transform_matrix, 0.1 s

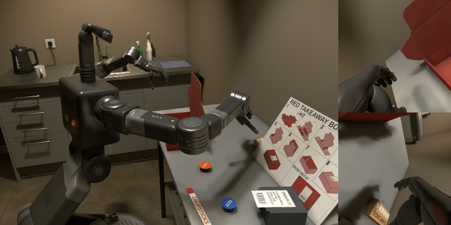R 585 -405 967, 55 -28 -79, 37 93 -7, 96, tips 15 -12 123, 24 105 124, 6 107 125, -10 40 68, -21 38 62. L 457 128 1054, 15 -8 -99, -88 44 -17, 61, tips 15 -9 124, 21 -85 126, 4 -85 125, -13 -85 121, -27 -88 109. Base. Camera -326 -1113 1530, 51 76 -40, 82 -57 -3
right matrix: -0.747 0.372 0.550 0.585 0.256 0.926 -0.279 -0.405 -0.613 -0.067 -0.787 0.967; gripper: 0.096; thumb: 0.015 -0.012 0.123; index: 0.024 0.105 0.124; middle: 0.006 0.107 0.125; ring: -0.010 0.040 0.068; little: -0.021 0.038 0.062
left matrix: -0.444 -0.884 0.149 0.457 -0.896 0.437 -0.077 0.128 0.003 -0.167 -0.986 1.054; gripper: 0.061; thumb: 0.015 -0.009 0.124; index: 0.021 -0.085 0.126; middle: 0.004 -0.085 0.125; ring: -0.013 -0.085 0.121; little: -0.027 -0.088 0.109
base: 0.000 0.000 0.000

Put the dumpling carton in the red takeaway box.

right matrix: -0.748 0.372 0.550 0.594 0.257 0.926 -0.278 -0.408 -0.612 -0.066 -0.788 0.963; gripper: 0.095; thumb: 0.015 -0.008 0.124; index: 0.024 0.101 0.125; middle: 0.006 0.105 0.125; ring: -0.010 0.040 0.066; little: -0.021 0.040 0.059
left matrix: -0.444 -0.884 0.149 0.457 -0.896 0.437 -0.078 0.128 0.004 -0.168 -0.986 1.054; gripper: 0.062; ring: -0.013 -0.084 0.121
